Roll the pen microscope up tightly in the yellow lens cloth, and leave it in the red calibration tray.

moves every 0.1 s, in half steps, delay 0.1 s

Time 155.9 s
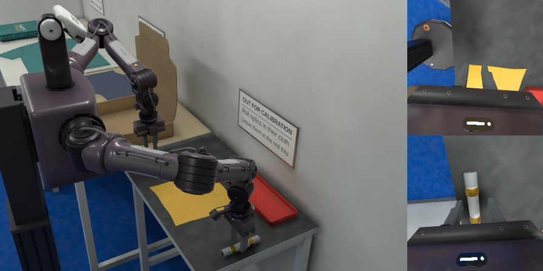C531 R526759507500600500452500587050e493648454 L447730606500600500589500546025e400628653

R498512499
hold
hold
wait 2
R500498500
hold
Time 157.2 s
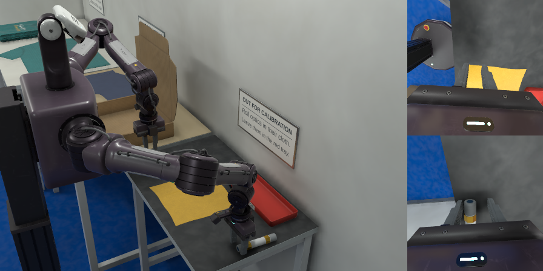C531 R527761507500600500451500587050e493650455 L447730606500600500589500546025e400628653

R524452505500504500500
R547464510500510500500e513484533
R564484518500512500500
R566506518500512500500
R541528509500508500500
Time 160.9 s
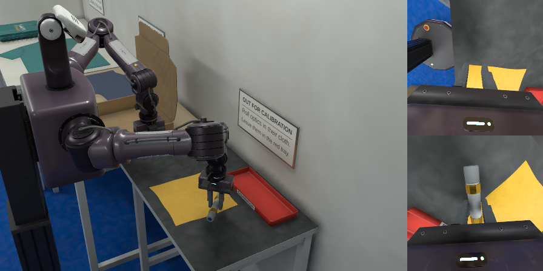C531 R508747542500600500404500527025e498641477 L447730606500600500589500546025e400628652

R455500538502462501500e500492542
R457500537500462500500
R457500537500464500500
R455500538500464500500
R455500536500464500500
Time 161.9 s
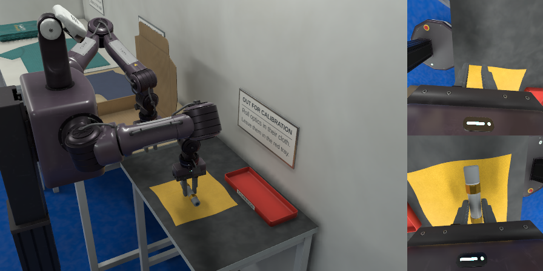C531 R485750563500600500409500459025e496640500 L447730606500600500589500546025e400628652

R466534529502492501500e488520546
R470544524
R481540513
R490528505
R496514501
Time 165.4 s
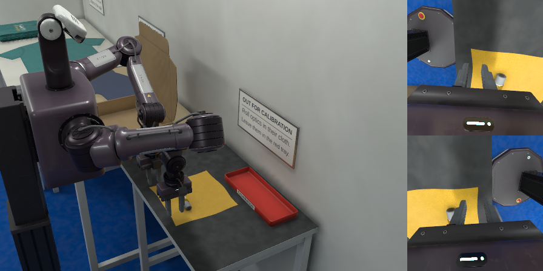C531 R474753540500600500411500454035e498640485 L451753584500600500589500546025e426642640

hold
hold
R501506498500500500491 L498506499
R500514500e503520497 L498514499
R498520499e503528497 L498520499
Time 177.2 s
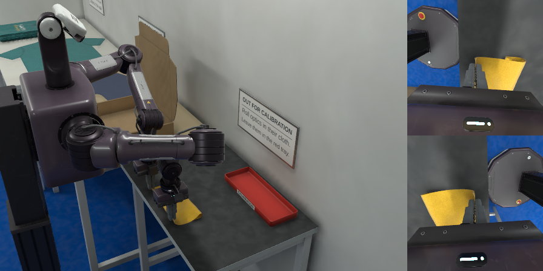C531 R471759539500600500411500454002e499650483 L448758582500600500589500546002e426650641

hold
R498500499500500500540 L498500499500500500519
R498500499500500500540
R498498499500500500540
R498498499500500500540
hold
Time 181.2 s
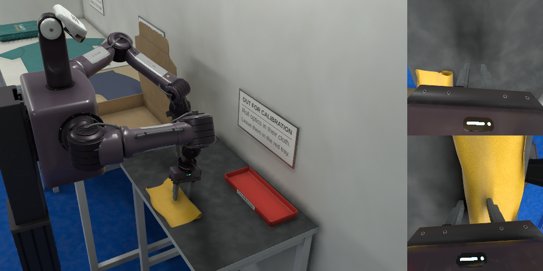C531 R478761570485598492412483455039e493654512 L476746620500600500589500546021e417640647

hold
R501496498
R504474499503500497500
R511448504504500493500
R524430512505500489500
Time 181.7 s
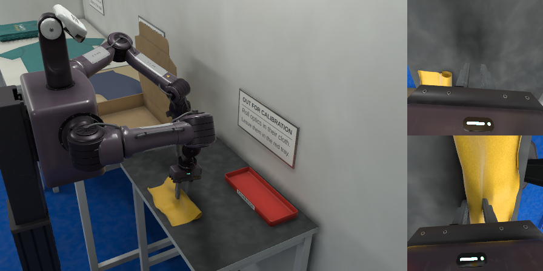C531 R478758570486599493412484455028e494653511 L476746620500600500589500546021e417640647

R538424520507500485500e499446496
R558434528509500484500
R572446537510500482500
R582458540510500482500
R580470539510500482500
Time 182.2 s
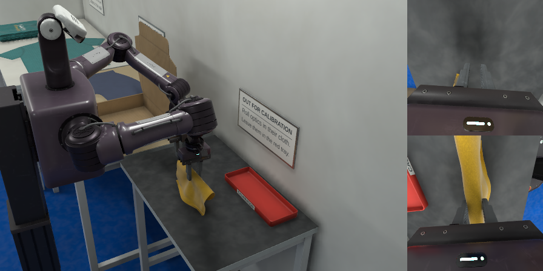C531 R492741577500600500411500454028e493641510 L476745620500600500589500546021e417640647

R563496532510500480500
R540522521510500480500
R503538499510500482500e503512499
R472542483509500484500e505512489
R458542474507500485500 Le508496494
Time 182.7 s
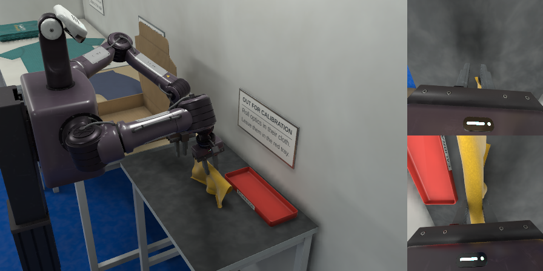C531 R506742585517598509413519455028e493641512 L476746620500600500589500546021e416640647

R454540473506500487500
R455538476508500488500
R459538477505500489500
R468534482504500493500
R475530486
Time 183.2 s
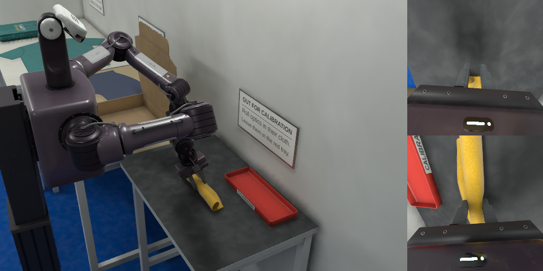C531 R494753579529594515416533457028e494646510 L476746620500600500589500546021e417639647

R479526487
R483524488
R490514493
hold
hold
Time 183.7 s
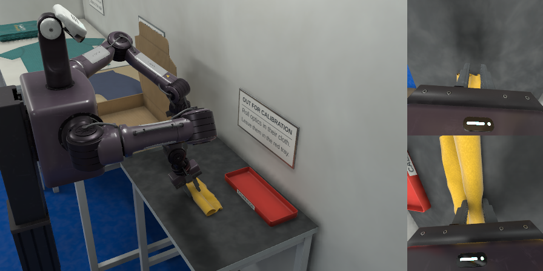C531 R490760576531594516417535457028e494650511 L476745620500600500589500546021e417639647

R497506497499498502510
hold
hold
hold
hold
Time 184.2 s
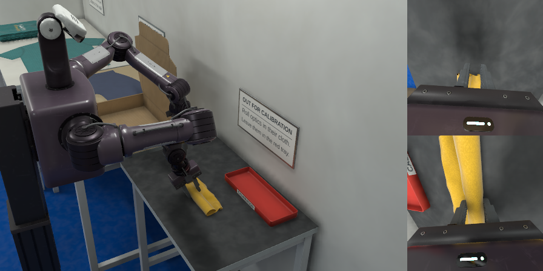C531 R489760576530594516417535456038e494650511 L476746620500600500589500546021e417639647

R495486496 L505500491
R488464492 L514506481
R494452486497500503500 L524510470
R511452478495502509500 L531512461
R537470474493500515500 L534514456
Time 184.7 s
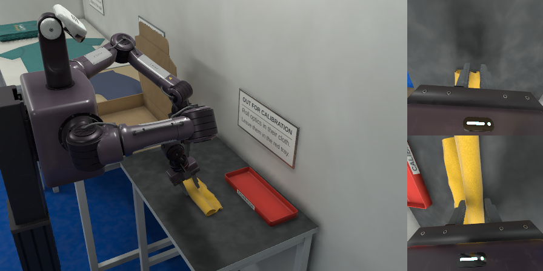C531 R488754575529594515416533456039e495647508 L479747616500600500589500546021e421641644

R561494471489500522500e509486465 L536514457
R574506471485500527500 L538516457
R576508471485500527500 L536516459
R565508474489500522500 L528512465
R548504479491500516500 L520506475
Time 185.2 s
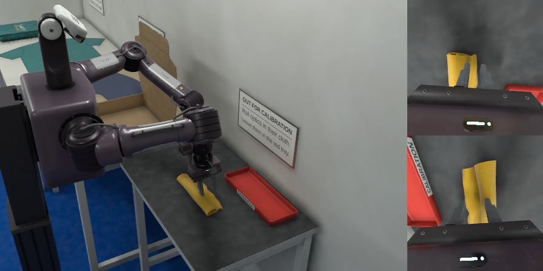C531 R505752567509600504412510454039e497644500 L489752605499600500589501546021e432646635

R528500485495500511500 L511504485
R510498495 L502500492
hold
hold
hold
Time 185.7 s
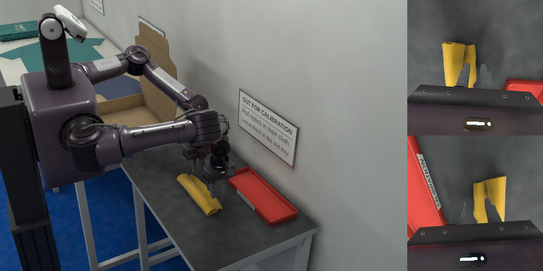C531 R512753564500600500411500454039e497645501 L493753601500600500589500546021e435647631

hold
R498500499 L497500501
R496500499 L497498503
R496500499 L497498503
hold
hold
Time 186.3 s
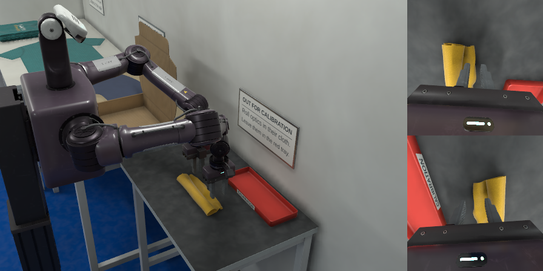C531 R512753564500600500411500454039e497645501 L493753602500600500589500546021e435647631

R498500499500500500482
R498506499 L497506497e506498494
R496512499 L495512496e506504494
R496516499 L492516498
R498520499 L494520498
R498526499 L496526499
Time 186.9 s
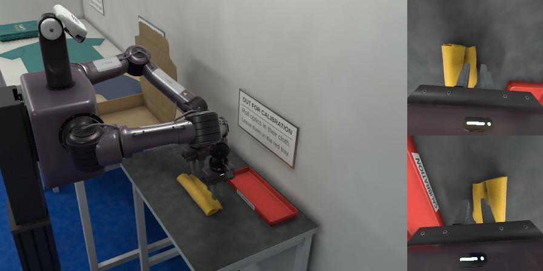C531 R512756564500600500411500454021e497647502 L492756601500600500589500546021e435648631

R498530499 L496530499
R499526497 L498528499
R499520497 L498522499
L498510499
R496506499
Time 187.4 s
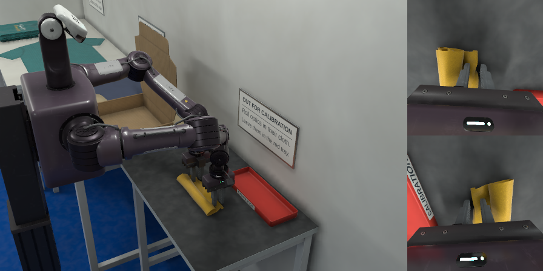C531 R512763564500600500411500454021e496652504 L492763601500600500589500546021e436652630

hold
hold
R496506499500500500479 L496504499500500500479
hold
R495506496 L494504498
R493506496
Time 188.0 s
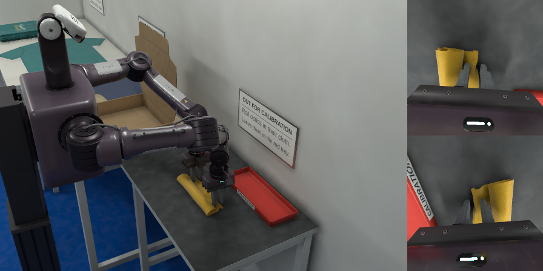C531 R512763564500600500411500454020e496652504 L492763601500600500589500546018e436653630

L496504499
R498506499
L494504498
R497506497
R495506496 L493504496
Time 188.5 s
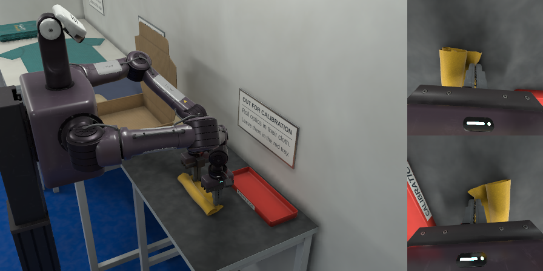C531 R511763564500600500411500454002e496652503 L491763601500600500589500546002e436653630

R495502496 L493502496
R493490496 L491488495
R491478495 L490476497
R495478496 L494478498
hold
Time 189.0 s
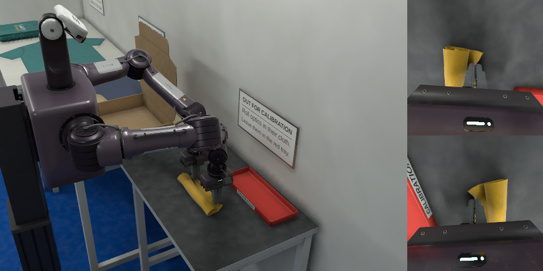C531 R510760564500600500411500454002e497650502 L490760600500600500589500546002e435651631

L498498499
hold
R496496499 L496496499
R485484493e501484498 L487484494
R475472486e502480488 L478472489
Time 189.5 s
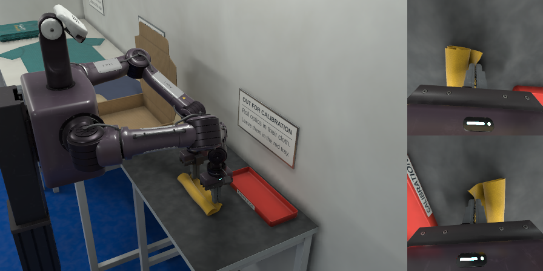C531 R510759563500600500411500454002e497650501 L490759600500600500589500546002e435650631

R467470484501500498500e504482480 L469470484501500496500e488478513
R464474481501500496500 L464472481502500494500
R462480480502500492500 L462480480504500495500
R460488479505500491500 L460490479504500493500
R458496479505500489500 L460496479505500489500
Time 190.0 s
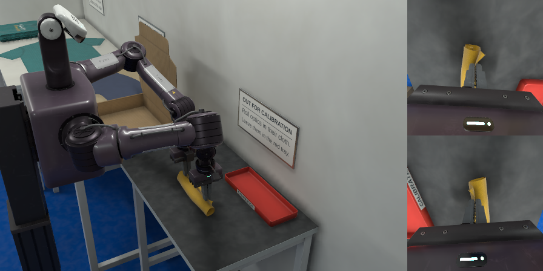C531 R500752558504600502411505454002e498644495 L481752595504600502589496546002e431645636

R460502479506500487500 L460502479507500485500
R460506479509500486500 L460506479509500486500
R460508479509500486500 L462508480509500486500
R460512479507500485500e501504498 L462512480507500485500e506506495
R462516480507500485500e501510504 L462516480507500485500
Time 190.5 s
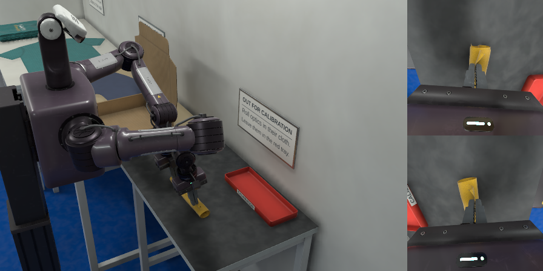C531 R490754553517598509413519455002e498644489 L470754590517598509587481545002e428646639

R462516482509500486500e501514504 L464518481509500486500
R464518481506500487500 L465518483508500488500
R468514482505500491500 L469514484505500491500
R471510485504500493500 L471510487502500492500
R473508487 L473508487502500494500
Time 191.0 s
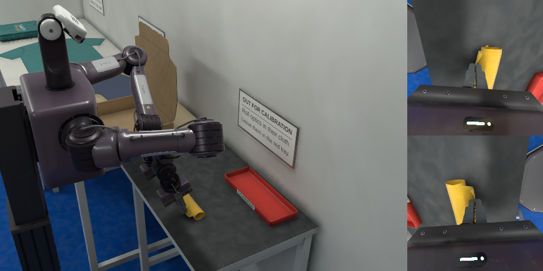C531 R480758548528595515416532456002e499648490 L461758585528595515584468544002e431650636

R474506488501500496500 L477506487503500497500
R484504491 L486504491
hold
hold
L498498499
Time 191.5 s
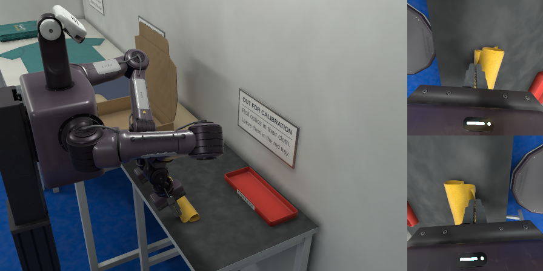C531 R476760546530594516417534457002e498650492 L457760583530594516583466543002e433652634

hold
R498498499500500500540 L498498499500500500519
R498498499500500500540
R498498499501500498540
R498498499501500498540
R498500499500500500540
R498500499500500500532
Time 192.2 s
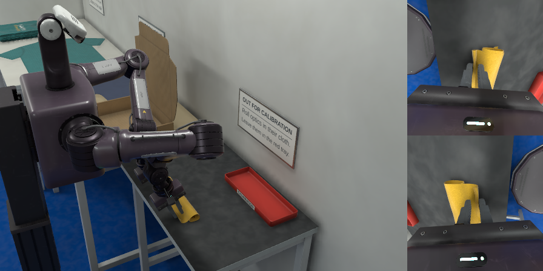C531 R476759546531594516417534457024e498650492 L457759583530594516583466543018e433652634

hold
R498498499
hold
hold
R496494499499500504500 L495494496497500501500
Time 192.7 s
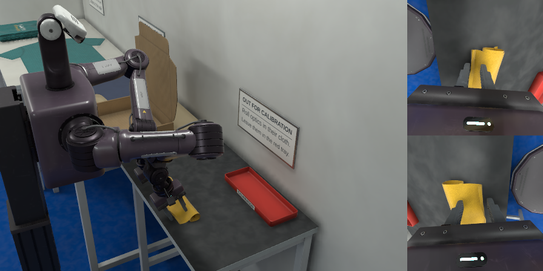C531 R476760546531594516417534457048e498650492 L457759583530594516583466543021e433652634

R489480495493500515500 L487480494492500512500
R481466492487500523500 L483468493488500524500
R480462496485500527500e499468489 L483464495487500527500
R486464512485500527500 L489466507486500525500
R497472543490500520500 L505474531490500518500
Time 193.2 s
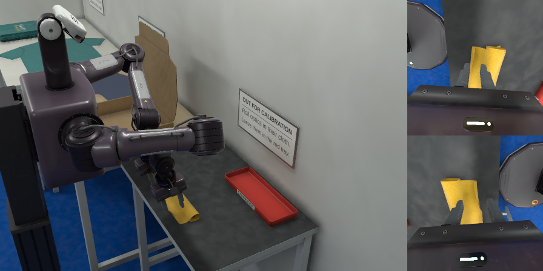C531 R473752545513599507412515454048e499645489 L454753582513599507588485546021e429648638

R505480571494500513500 L519480552495500509500
R511484587495500509500 L526484565496500505500e462480528
R511494587495500509500 L529488570496500505500e466482523
R509514566 L529490570498500506500
R507532540499500504500 L527490567498500506500
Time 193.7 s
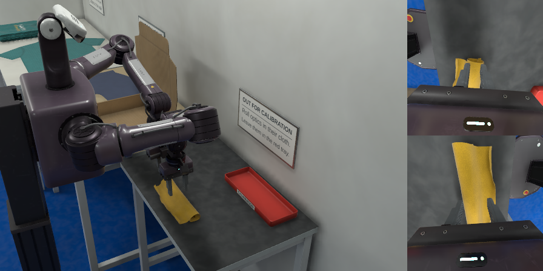C531 R475749566501600500411501454048e496644502 L461748598505600502589495546021e418642646

R504542516 L529486568499500504500
R499544502 L529488563499500504500
R499536497 L522490551499500504500
R499526497 L516492536
Re498500508 L507496517
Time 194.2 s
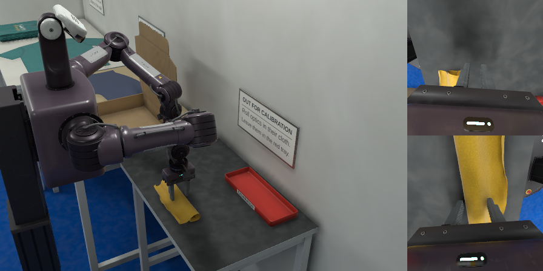C531 R476760569500600500411500454048e494651509 L468746615501600500589500546021e413640650

L501498503500500500500
L499498497
hold
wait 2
L499500496
R501498496 L500500494
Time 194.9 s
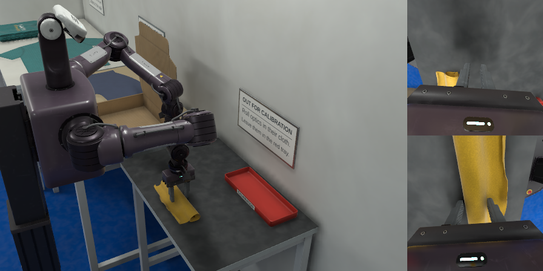C531 R476761569500600500411500454048e494651510 L469745617500600500589500546021e412640650

L499498496
hold
hold
R499500497500500500460 L499498497
R499500497500500500460
R499500497500500500460
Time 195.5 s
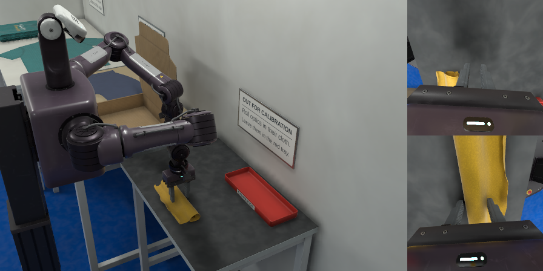C531 R476761569500600500411500454048e494651509 L469746616500600500589500546021e413640650

R498498499500500500460
R499498497500500500490
R499500497500500500490
R501498498500500500490
R509482499
R521458500
